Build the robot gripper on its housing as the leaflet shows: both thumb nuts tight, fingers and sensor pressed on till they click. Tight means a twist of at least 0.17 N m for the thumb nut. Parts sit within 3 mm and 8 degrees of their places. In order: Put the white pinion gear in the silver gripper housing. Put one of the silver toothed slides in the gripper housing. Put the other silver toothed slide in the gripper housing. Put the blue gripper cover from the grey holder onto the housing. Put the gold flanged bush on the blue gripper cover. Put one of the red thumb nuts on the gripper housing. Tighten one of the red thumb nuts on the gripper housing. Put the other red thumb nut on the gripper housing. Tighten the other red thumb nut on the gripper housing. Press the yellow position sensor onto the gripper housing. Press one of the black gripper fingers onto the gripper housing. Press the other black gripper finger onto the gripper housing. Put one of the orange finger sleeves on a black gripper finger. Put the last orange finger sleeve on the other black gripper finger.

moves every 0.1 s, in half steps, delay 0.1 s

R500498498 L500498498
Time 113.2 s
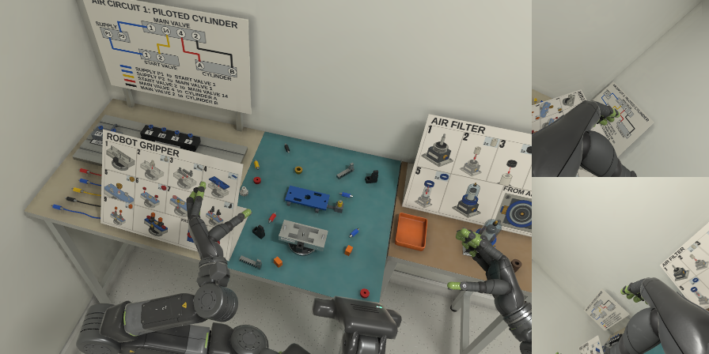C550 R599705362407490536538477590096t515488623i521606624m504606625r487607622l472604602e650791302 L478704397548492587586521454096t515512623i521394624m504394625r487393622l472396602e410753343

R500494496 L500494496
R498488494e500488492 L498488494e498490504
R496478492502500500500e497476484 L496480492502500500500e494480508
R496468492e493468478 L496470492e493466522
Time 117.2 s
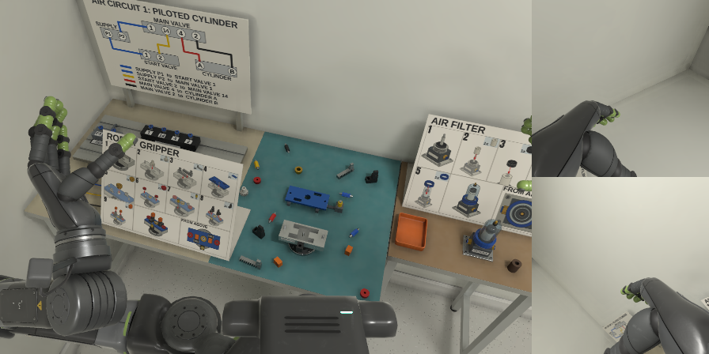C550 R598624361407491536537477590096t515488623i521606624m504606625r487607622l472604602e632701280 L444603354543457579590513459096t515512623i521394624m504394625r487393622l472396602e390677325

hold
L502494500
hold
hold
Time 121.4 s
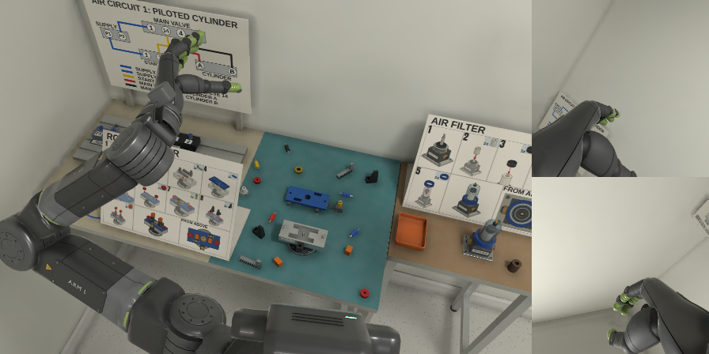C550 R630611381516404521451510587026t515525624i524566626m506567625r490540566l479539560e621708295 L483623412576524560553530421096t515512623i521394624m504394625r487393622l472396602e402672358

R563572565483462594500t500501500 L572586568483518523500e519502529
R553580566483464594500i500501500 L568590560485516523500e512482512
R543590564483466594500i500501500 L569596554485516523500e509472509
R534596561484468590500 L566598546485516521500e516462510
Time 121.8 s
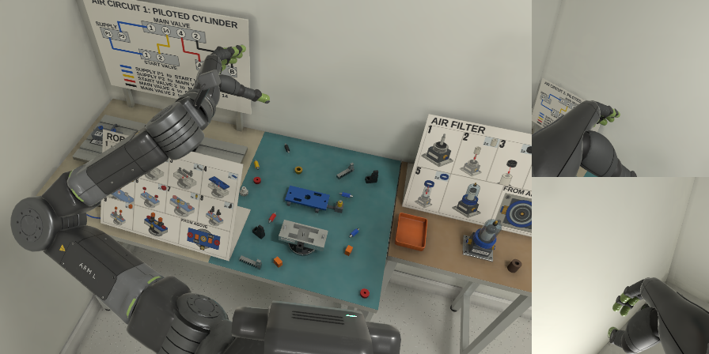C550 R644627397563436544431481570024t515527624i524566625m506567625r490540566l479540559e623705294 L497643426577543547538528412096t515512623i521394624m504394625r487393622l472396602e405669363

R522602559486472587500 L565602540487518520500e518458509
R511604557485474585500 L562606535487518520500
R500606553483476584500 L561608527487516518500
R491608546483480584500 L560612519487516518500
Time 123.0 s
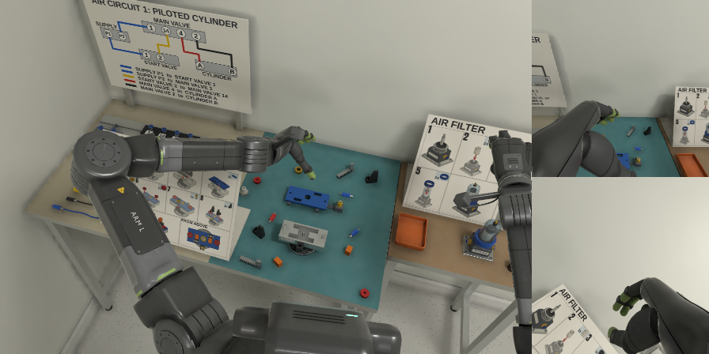C550 R630700424523575562505435576024t515527624i524566625m506567625r490540566l479540559e615707302 L531716436564577501495506400096t515512623i521394624m504394625r487393622l472396602e432654382

R416592495469500582500 L530578473493512509500
R411586490466502580500 L521554478495508505500
R411572486465504574500 L510526486496504503500
R414564481464506568500 L503510491
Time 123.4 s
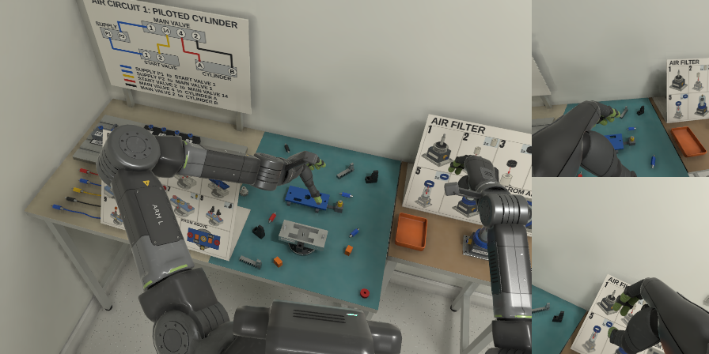C550 R611720423476587542535467588024t515527624i524566625m506567625r490540566l479540559e608711307 L536732431559581493487501401096t515512623i521394624m504394625r487393622l472396602e439657387

R432544482472504553500
R451532484478502538500
R474514490487502520500
hold
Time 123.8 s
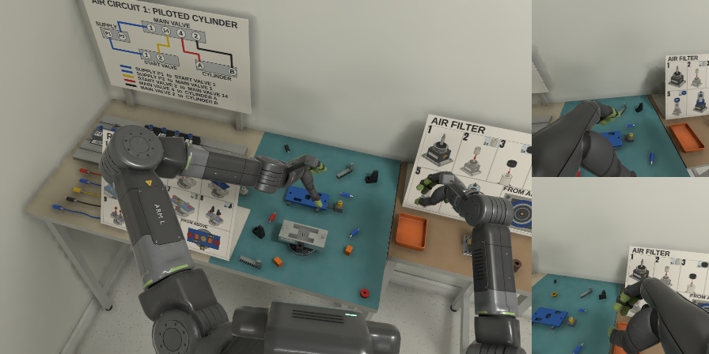C550 R596729419447581526543500590024t515527624i524566625m506567625r490540566l479540559e604713309 L536732431559581492486500401096t515512623i521394624m504394625r487393622l472396602e439657387

L502496498
hold
R499496496
hold
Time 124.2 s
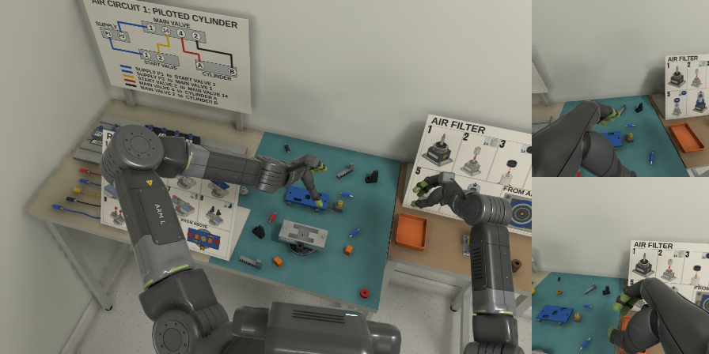C550 R596729419447581526544500590024t515527624i524566625m506567625r490540566l479540559e604713309 L536732431559581492486500401096t515512623i521394624m504394625r487393622l472396602e439657387

hold
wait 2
R501496494 L501496494
L501494494
hold
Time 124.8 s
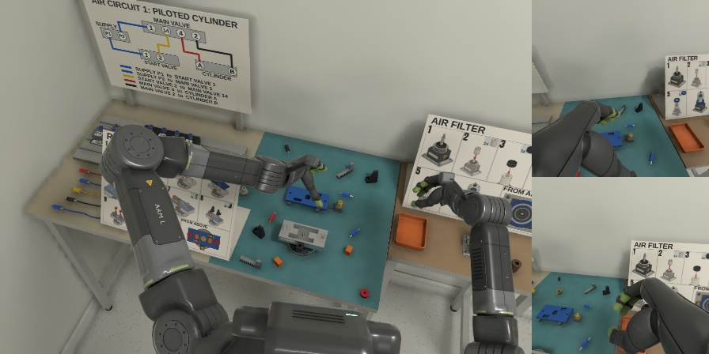C550 R596729418447581526544500590024t515527624i524566625m506567625r490540566l479540559e604714309 L536732431559581492486500401096t515512623i521394624m504394625r487393622l472396602e439657387

hold
hold
L499486496
L497472496
L498464498e506466489
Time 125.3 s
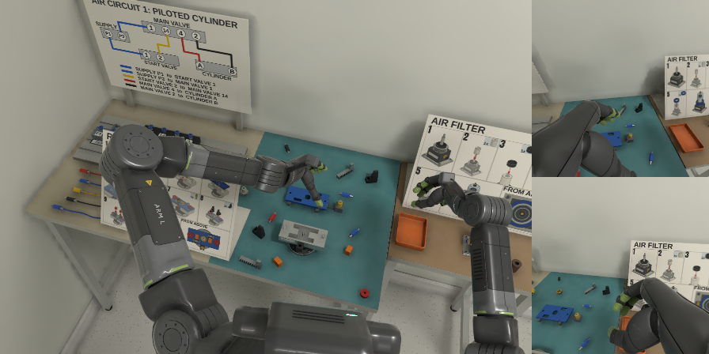C550 R596729419447581525544500590024t515527624i524566625m506567625r490540566l479540559e604714309 L536730430559581492486500401096t515512623i521394624m504394625r487393622l472396602e439655386

L496470499e506468489
L498480498e503482493
L500492498500500502500
hold
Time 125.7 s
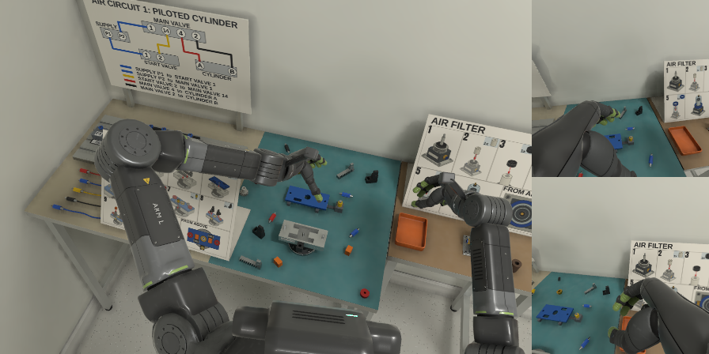C550 R596729418447581526544500590024t515527624i524566625m506567625r490540566l479540559e604714309 L536726431559581492486500401096t515512623i521394624m504394625r487393622l472396602e439651384

L500498498
hold
B502502502
B506509507
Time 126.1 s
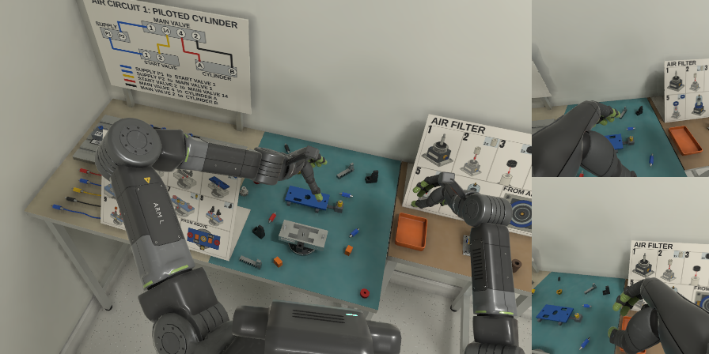C550 R596729419447581526543500590024t515527624i524566625m506567625r490540566l479540559e604714309 L535725431558581492487500401096t515512623i521394624m504394625r487393622l472396602e439651384

B513518515
B520528522
B526537529
B531545536
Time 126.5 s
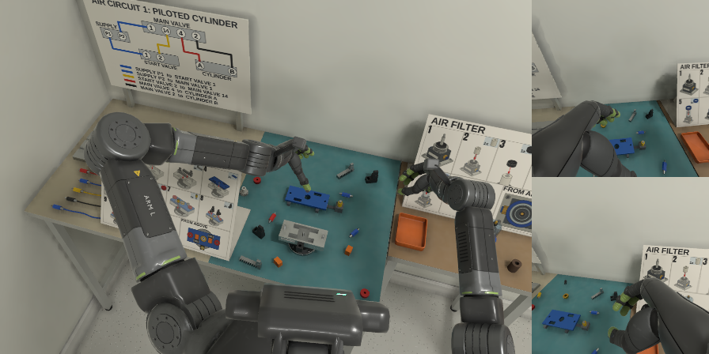C550 R585728435445581523538500592024t515527624i524566625m506567625r490540566l479540559e598713327 L523725444558581496492500400096t515512623i521394624m504394625r487393622l472396602e429651392

B535550540
B537554543
B538557545
B538557545
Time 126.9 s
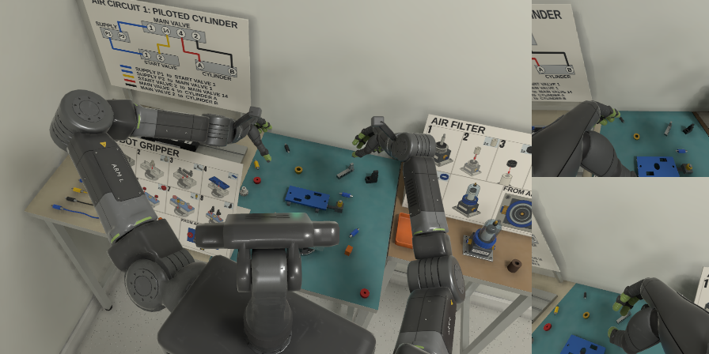C550 R556729469443581515526500596024t515527624i524566625m506567625r490540566l479540559e583713362 L494726470559581503505500400096t515512623i521394624m504394625r487393622l472396602e407651406

B537555544
B535552541
B532546537
B527538531
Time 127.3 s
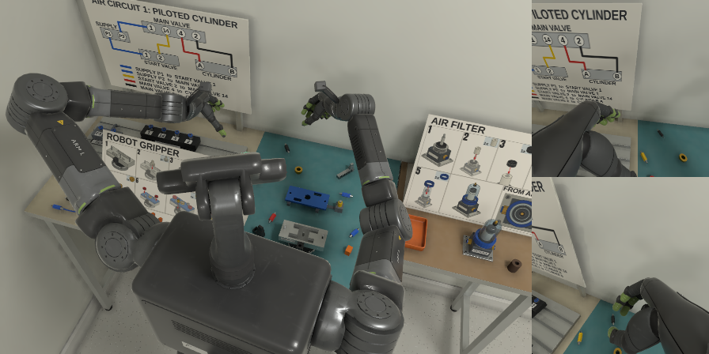C550 R524729497442581508515500599024t515527624i524566625m506567625r490540566l479540559e564714394 L462726491558581509517500401096t515512623i521394624m504394625r487393622l472396602e384651417

B521530525
B515521517
R506494491 B508511509
hold
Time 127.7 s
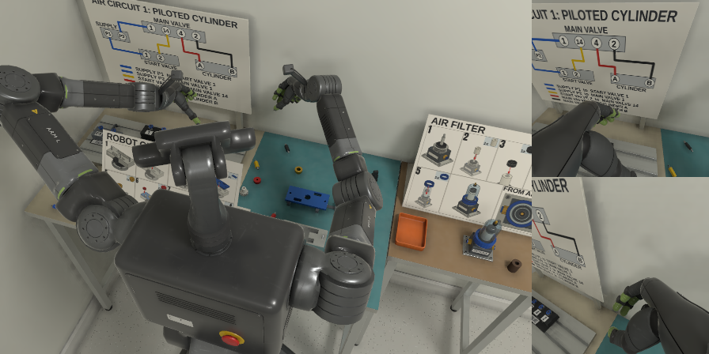C550 R508729509442581505509500600024t515527624i524566625m506567625r490540566l479540559e555714408 L447726499557581513522500402096t515512623i521394624m504394625r487393622l472396602e374651421

hold
hold
hold
hold
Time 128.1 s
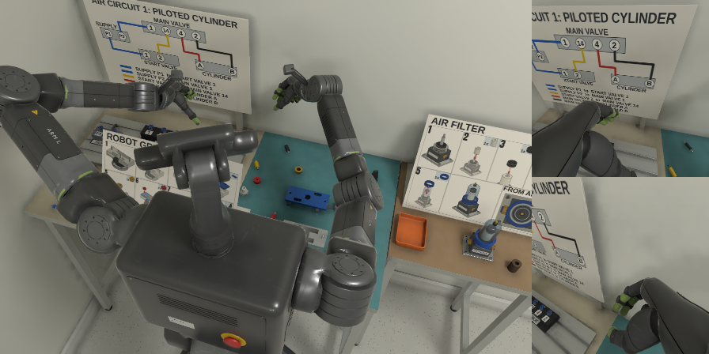C550 R509729508441581505509500600024t515527624i524566625m506567625r490540566l479540559e555714408 L448725498557581513522500402096t515512623i521394624m504394625r487393622l472396602e374651421

hold
hold
hold
hold
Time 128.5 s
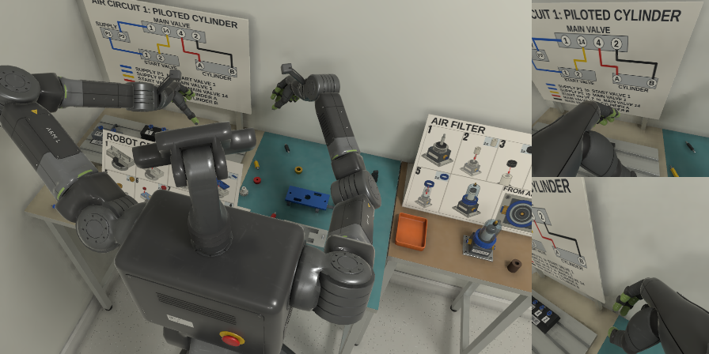C550 R509729508441581505509500600024t515527624i524566625m506567625r490540566l479540559e554714408 L447726499557581513522500402096t515512623i521394624m504394625r487393622l472396602e374651421

hold
E497500
E480503
E450509
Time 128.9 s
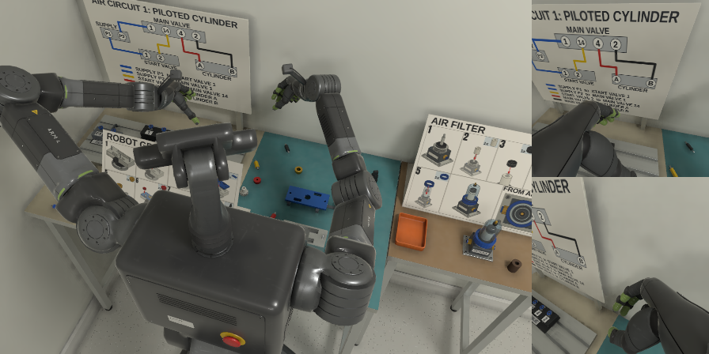C550 R509729508441581505509500600024t515527624i524566625m506567625r490540566l479540559e554714408 L448726499557581513522500402096t515512623i521394624m504394625r487393622l472396602e374651421

E415516
E386521
E370524
E372524
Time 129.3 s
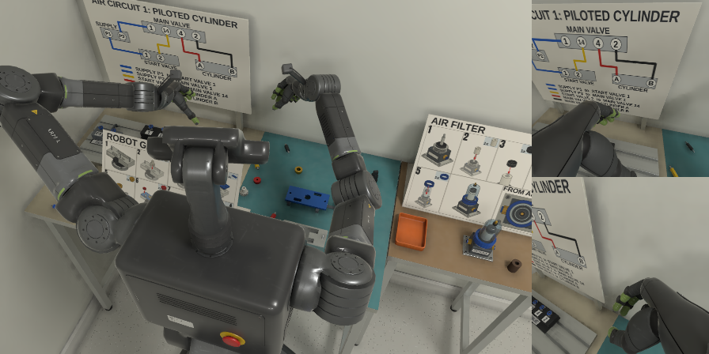C550 R509729508441581505509500600024t515527624i524566625m506567625r490540566l479540559e554714408 L448726499557581513522500402096t515512623i521394624m504394625r487393622l472396602e374651421

E389521
E421515
hold
hold
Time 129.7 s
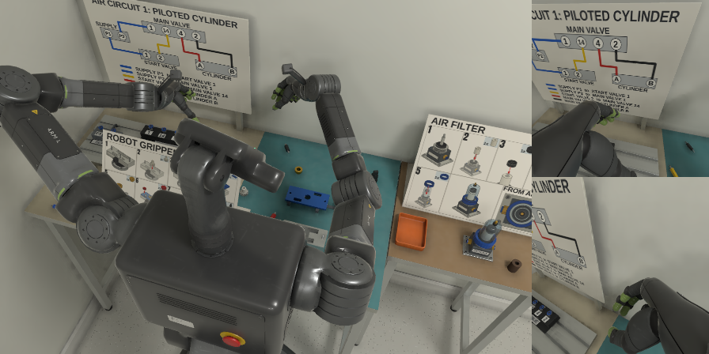C550 R509729508441581505509500600024t515527624i524566625m506567625r490540566l479540559e554714408 L448726499557581513522500402096t515512623i521394624m504394625r487393622l472396602e374651421

hold
hold
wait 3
R499490496500496497500
R496486491499490496500
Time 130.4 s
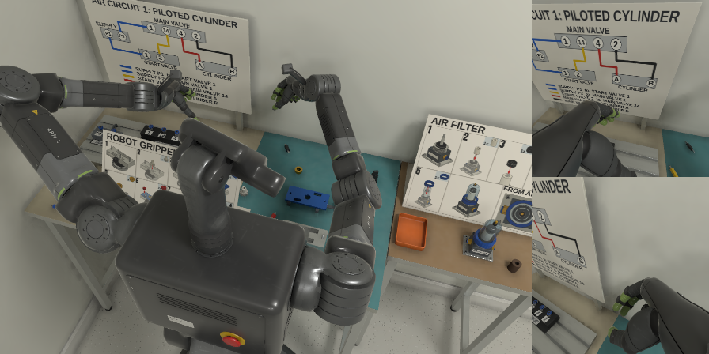C550 R509729508441581505509500600024t515527624i524566625m506567625r490540566l479540559e554713408 L448726499557581513522500402096t515512623i521394624m504394625r487393622l472396602e374651421

R487492480500482493500
R478506464500472487500
R466530448501460482500
R462550439503450478500
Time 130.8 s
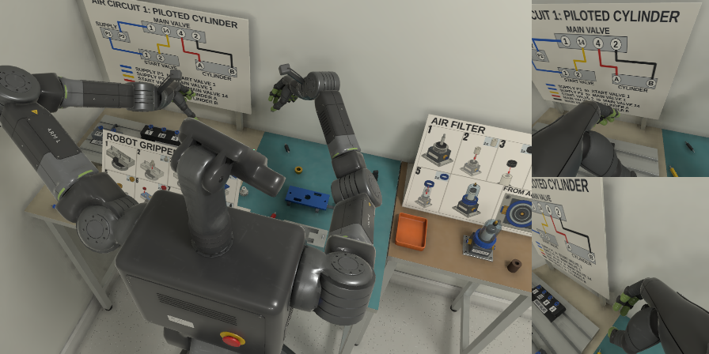C550 R505730502449586495490500599024t515527624i524566625m506567625r490540566l479540559e554713408 L448726499557581513522500402096t515512623i521394624m504394625r487393622l472396602e374651421

R459562436505444476500
R456566435506442475500
R458568437509442476500
R459572438513442478500
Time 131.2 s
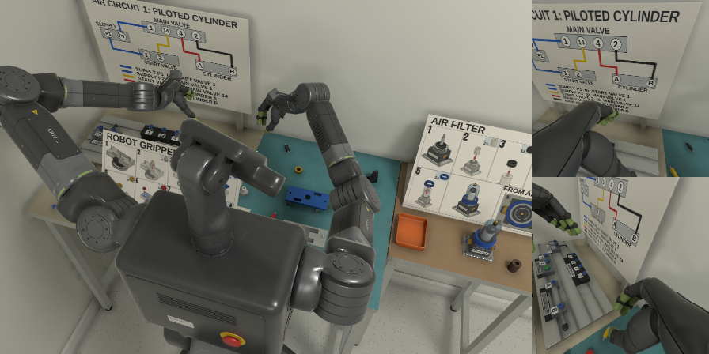C550 R498743490467593484456500590024t515527624i524566625m506567625r490540566l479540559e553719406 L448726499557581513522500402096t515512623i521394624m504394625r487393622l472396602e374651421

R462572439514444479500
R462574439517444480500
R464576442520444483500
R465578446519444486500
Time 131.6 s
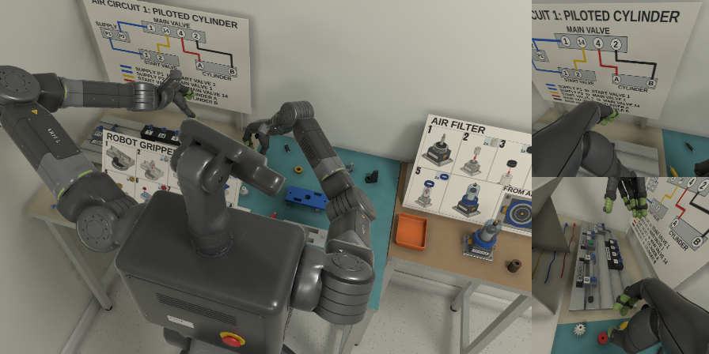C550 R491758478488598486424500565024t515527624i524566625m506567625r490540566l479540559e551727402 L448726499557581513522500402096t515512623i521394624m504394625r487393622l472396602e374651421

R472574456519450488500
R478568467517456490500
R488552481514468495500
R493534490510478497500
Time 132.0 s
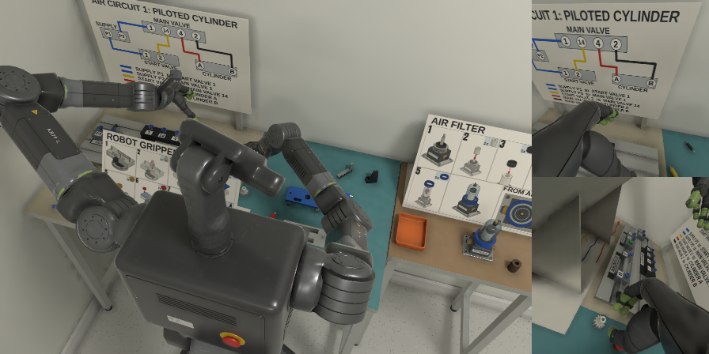C550 R486774470499600497407500536024t515527624i524566625m506567625r490540566l479540559e549732399 L448726499557581513522500402096t515512623i521394624m504394625r487393622l472396602e374651421

R499514496
R500504497502496499500
hold
hold
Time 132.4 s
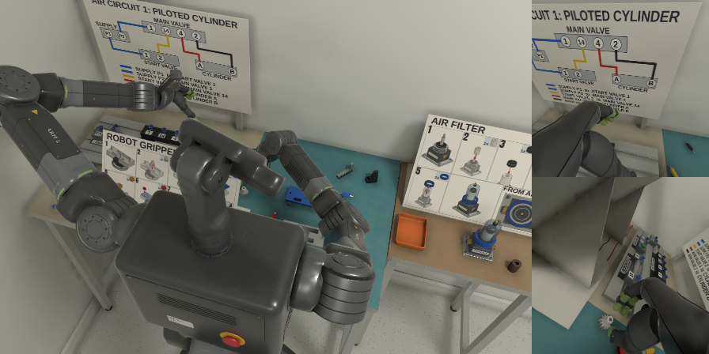C550 R485777470500600500404500529024t515527624i524566625m506567625r490540566l479540559e548732399 L448726499557581513522500402096t515512623i521394624m504394625r487393622l472396602e374651421

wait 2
R499506498
R497518500
R496528498e493502500
R496530498e497498502
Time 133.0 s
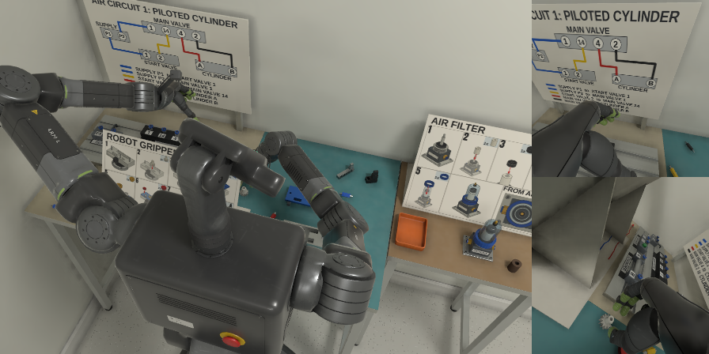C550 R485780470500600500404500529024t515527624i524566625m506567625r490540566l479540559e547733399 L448726499557581513522500402096t515512623i521394624m504394625r487393622l472396602e374651421

R497524500e500496503
R499518498e500496503
R500512497e498496501
R502506499t500503500i500497500m500497500
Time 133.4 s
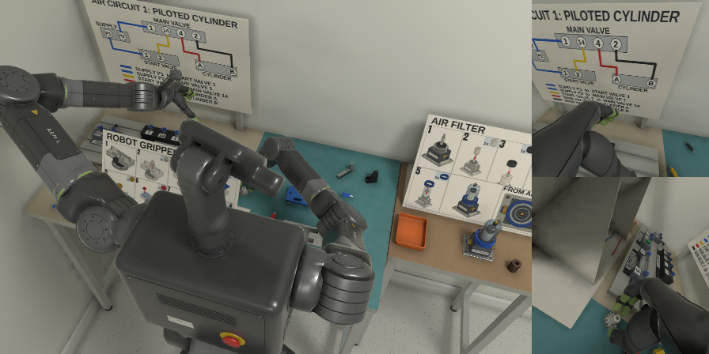C550 R484785470500600500404500529024t515527624i524566625m506567625r490540566l479540559e547732399 L448726499557581513522500402096t515512623i521394624m504394625r487393622l472396602e374651421

Rt500505500i500495500m500495500
Ri500494500m500495500
Rt500504500i500494500m500495500
Rt500504500i500494500m500495500
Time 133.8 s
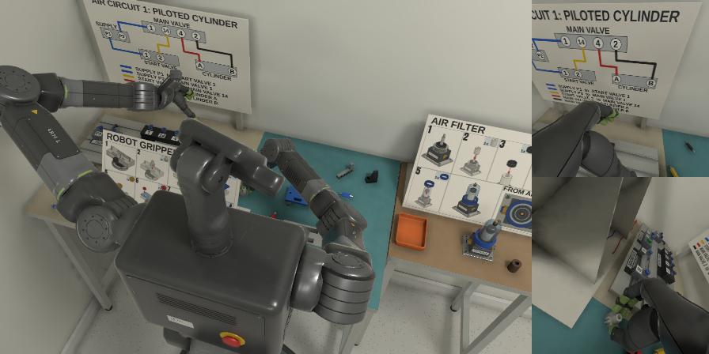C550 R484786470500600500404500529013t515532624i524560626m506561626r490540566l479540559e547732399 L448726499557581513522500402096t515512623i521394624m504394625r487393622l472396602e374651422

R500498497t500504500i500494500m500495500
Rt500504500i500494500m500495500
Rt500505500i500494500m500494500
Rt500503499i499498499m500498499
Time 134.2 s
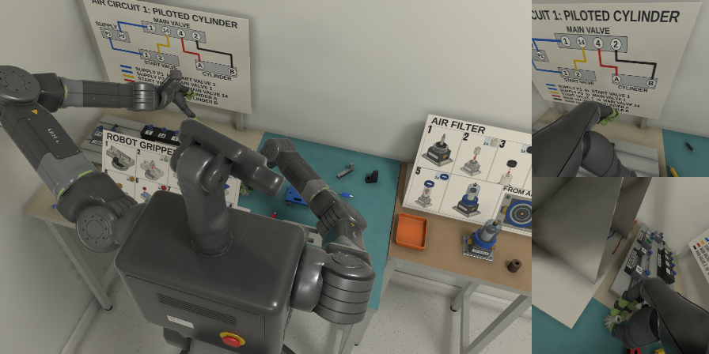C550 R484786470500600500404500529006t515535625i524555626m506557626r490540566l479540559e547732399 L448726499557581513522500402096t515512623i521394624m504394625r487393622l472396602e374651422

Rt500507497i499498498m500498497r500500497l500500498
hold
R500492497r500500497l501500497
R500486497t500505499m500497499r500500497
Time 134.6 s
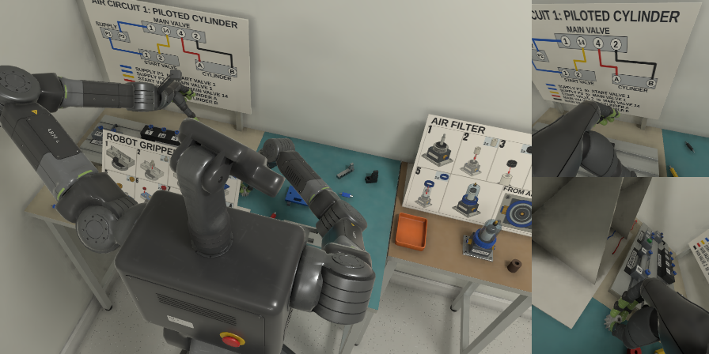C550 R484786470500600500404500529004t515536624i524554625m506557625r490540563l478540557e547732399 L448726499557581513522500402096t515512623i521394624m504394625r487393622l472396602e374651421

R502480499i499497499l501501498
R503478498r500500497l500500498
R503474498
R502476496t501505498r500501498l500501498
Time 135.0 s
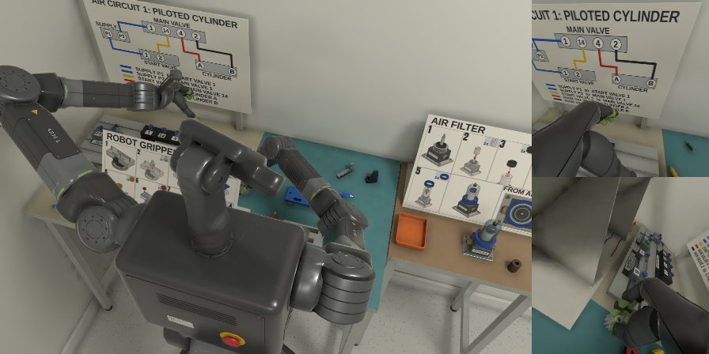C550 R484782470500600500404500529005t515536624i524554625m506557625r490540560l479540554e548731400 L448726499557581513522500402096t515512623i521394624m504394625r487393622l472396602e374651421

R500484497
hold
hold
hold
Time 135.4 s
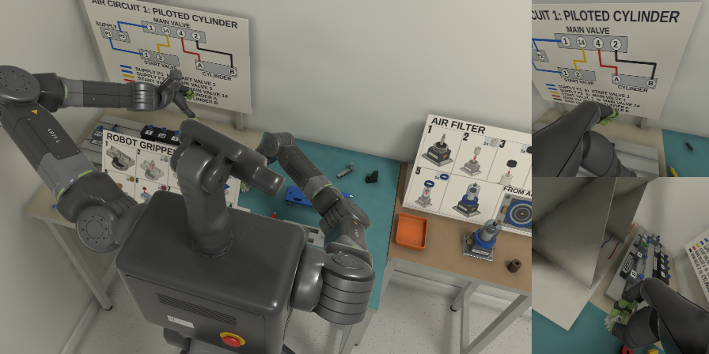C550 R484780470500600500404500529005t515536624i524554625m506557625r490541559l479541553e549730400 L448726499557581513522500402096t515512623i521394624m504394625r487393622l472396602e374651421

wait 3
R500496500
hold
hold
R502498496
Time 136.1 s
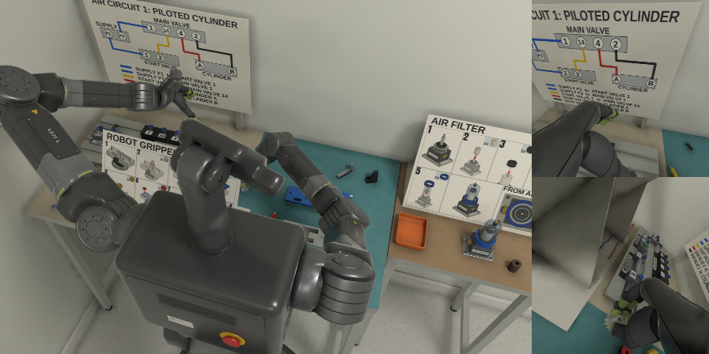C550 R484780470500600500404500529005t515536624i524554625m506557625r490541559l479541553e548730400 L448726499557581513522500402096t515512623i521394624m504394625r487393622l472396602e374651422

R502496496
R505486494501502502500
R512474489501504502500
R533458470501504502500
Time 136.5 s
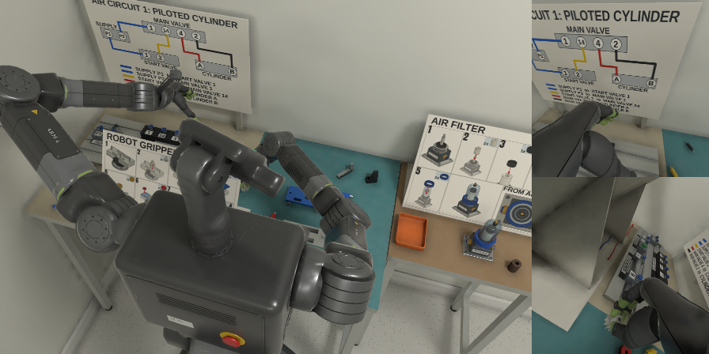C550 R485777470500600500405499531005t515536624i524554625m506557625r490541559l479541553e551730400 L448726499557581513522500402096t515512623i521394624m504394625r487393622l472396602e374651422

R557446450501506502500
R582446429501508502500
R595454417500510503500
R600464410500510503500
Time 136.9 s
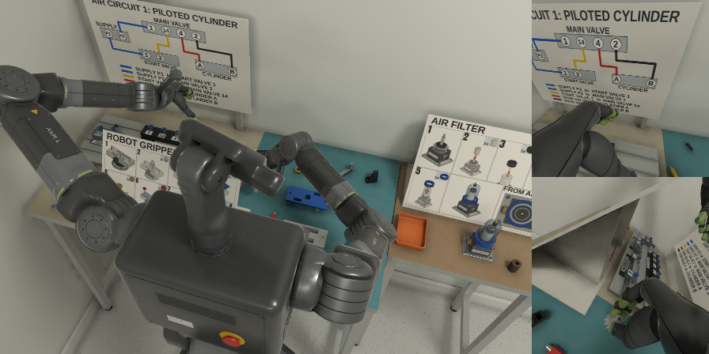C550 R503766455498600502407498537005t515536624i524554625m506557625r490541559l479541553e569733389 L448726499557581513522500402096t515512623i521394624m504394625r487393622l472396602e374651421

R603472408500510503500
R603484408501510502500
R602494409501510502500e588486394
R587506423498508501500
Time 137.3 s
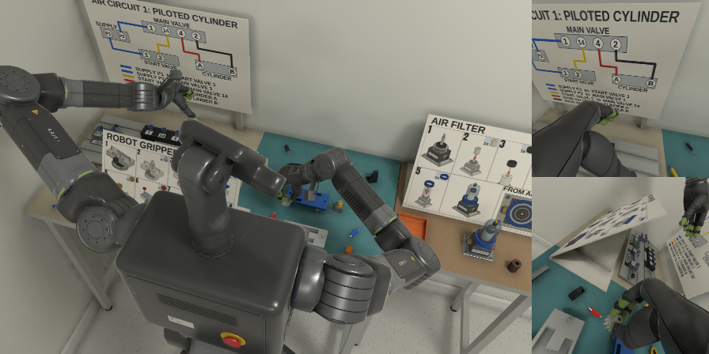C550 R521764440497600504410496543005t515536624i524554625m506557625r490541559l479541553e589733369 L448726499557581513522500402096t515512623i521394624m504394625r487393622l472396602e374651421

R567512440498506501500
R539514466
R517512482
hold
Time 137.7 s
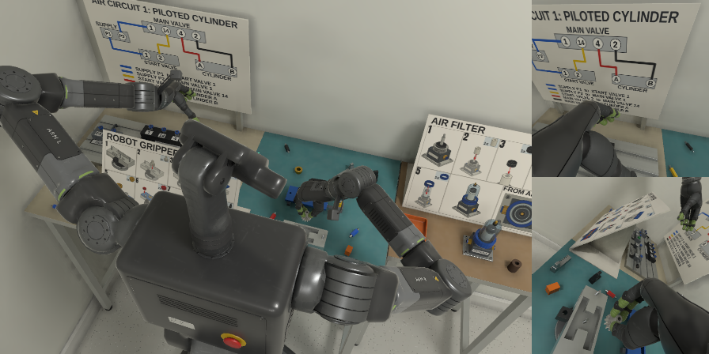C550 R531766432497600504411495545004t515536624i524554625m506557625r490541559l479541553e596731358 L448725498557581513522500402096t515512623i521394624m504394625r487393622l472396602e374651421

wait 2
R502498499
hold
R499500488
R491504472503498500500
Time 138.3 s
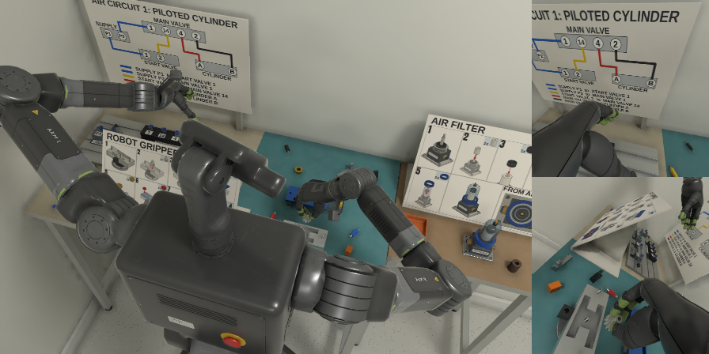C550 R531766432497600503411496545004t515536624i524554625m506557625r490541559l479541553e596731358 L448726499557581513522500402096t515512623i521394624m504394625r487393622l472396602e374651421

R490508460503496500500
R489510458503496500500
R492510466
R494508479
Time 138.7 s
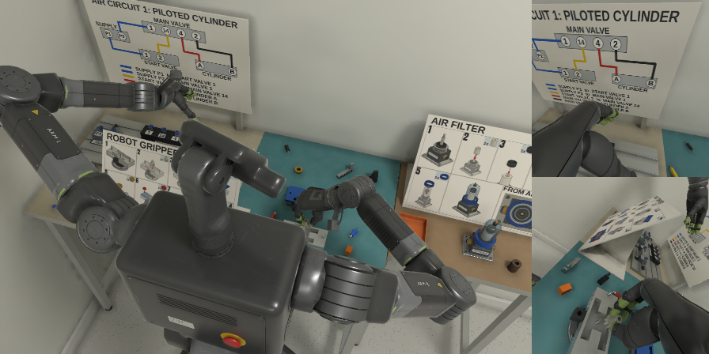C550 R529768425497600505410495543004t515536624i524554625m506557625r490541559l479541553e598731352 L448726498557581513522500402096t515512623i521394624m504394625r487393622l472396602e374651421

R498506491
R499506496
R500508497
R502508499
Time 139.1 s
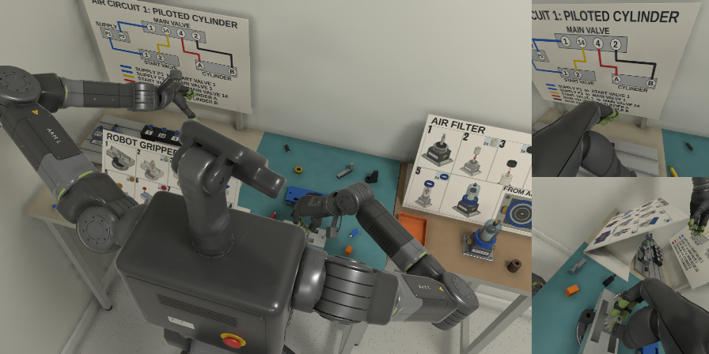C550 R528770423497600505410495543004t515536624i524554625m506557625r490541559l479541553e598732351 L448726499557581513522500402096t515512623i521394624m504394625r487393622l472396602e374651421

R500508500
R499506498
R500504497
hold
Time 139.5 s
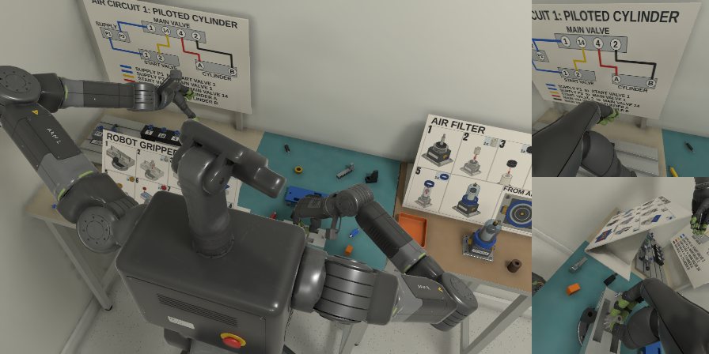C550 R528772423496600505410495543004t515536624i524554625m506557625r490541559l479541553e598732350 L448726498557581513522500402096t515512623i521394624m504394625r487393622l472396602e374651421

hold
hold
R502502499
R500508500
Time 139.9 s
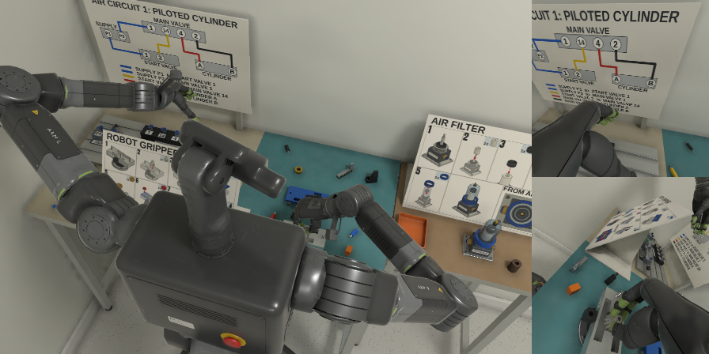C550 R528772423497600505410495543004t515536624i524554625m506557625r490541559l479541553e598732350 L448726499557581513522500402096t515512623i521394624m504394625r487393622l472396602e374651421

R500510500
R502510499503498500500
R502506499
R500504497500500500500t500503499i500498499r500501499
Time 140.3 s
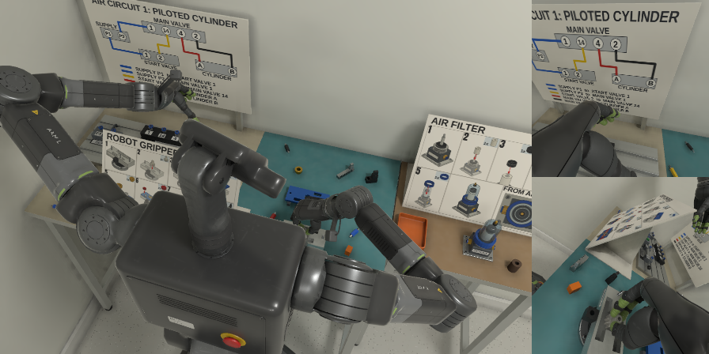C550 R528774423496600506409494542004t516536624i524554625m506557625r490541559l479541553e597733350 L448726499557581513522500402096t515512623i521394624m504394625r487393622l472396602e374651421

Rt500501500i500499500m500499500r500501500
Rt500499500i500501500m500501500r500499500
R502498499t500499500i500502500m500502500r500499500
Rt500498500i500502500m500502500
